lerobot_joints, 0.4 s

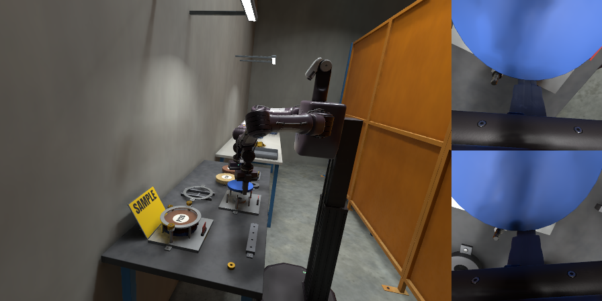R joints 88 11 -111 89 -69 -3 54, 445 -14 105, 1 -2 -100, 92 40 0, 0. L joints 92 36 -118 115 -66 -9 100, 376 140 104, -1 2 -100, -91 -41 0, 0. Torso joints 863. Base. Camera 276 1265 624, 19 -95 -25, -98 -21 7
{"right_j1.pos": 88.1, "right_j2.pos": 11.2, "right_j3.pos": -111.3, "right_j4.pos": 89.0, "right_j5.pos": -69.3, "right_j6.pos": -2.5, "right_j7.pos": 54.2, "right_grip.pos": 0, "left_j1.pos": 91.8, "left_j2.pos": 36.2, "left_j3.pos": -117.9, "left_j4.pos": 114.5, "left_j5.pos": -65.7, "left_j6.pos": -9.4, "left_j7.pos": 100.4, "left_grip.pos": 0, "t1.pos": 863.1, "forward.pos": 0.0, "left.pos": 0.0, "turn_left.pos": 0.0}

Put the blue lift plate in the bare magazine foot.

{"right_j1.pos": 85.6, "right_j2.pos": 10.2, "right_j3.pos": -112.2, "right_j4.pos": 87.0, "right_j5.pos": -66.8, "right_j6.pos": -3.7, "right_j7.pos": 52.9, "right_grip.pos": 0, "left_j1.pos": 89.0, "left_j2.pos": 35.1, "left_j3.pos": -118.5, "left_j4.pos": 112.0, "left_j5.pos": -62.9, "left_j6.pos": -11.5, "left_j7.pos": 98.6, "left_grip.pos": 0, "t1.pos": 863.2, "forward.pos": 0.0, "left.pos": 0.0, "turn_left.pos": 0.0}
